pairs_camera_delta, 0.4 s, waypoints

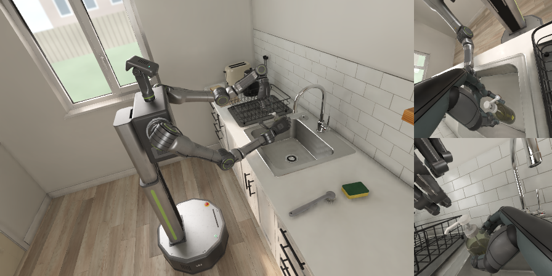R 520 -119 1581, 26 -17 95, 79 -53 -31, 54, tips 18 14 148, 25 85 149, 5 85 149, -15 78 145, -33 81 130. L 433 -222 1542, 61 68 41, 51 -73 45, 43, tips 18 -25 148, 28 -86 150, 8 -86 149, -12 -48 79, -26 -46 71. Camera 1880, -19 -80 -57

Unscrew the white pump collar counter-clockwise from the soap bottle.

R: position x=+0 y=-8 z=+15 rotation rx=+0.0 ry=+0.1 rz=+0.1 grip=-15 thumb thumb_x=+3 thumb_y=+35 thumb_z=-6 index index_x=+0 index_y=-20 index_z=-5 middle middle_x=+0 middle_y=-13 middle_z=-5 ring ring_x=+1 ring_y=+0 ring_z=+0 little little_x=+0 little_y=+0 little_z=+0 | L: position x=+3 y=+4 z=+1 rotation rx=+0.3 ry=+0.4 rz=+0.0 grip=+1 thumb thumb_x=+0 thumb_y=+0 thumb_z=+0 index index_x=+0 index_y=+0 index_z=+0 middle middle_x=+0 middle_y=+0 middle_z=+0 ring ring_x=+0 ring_y=+0 ring_z=+0 little little_x=+0 little_y=+0 little_z=+0
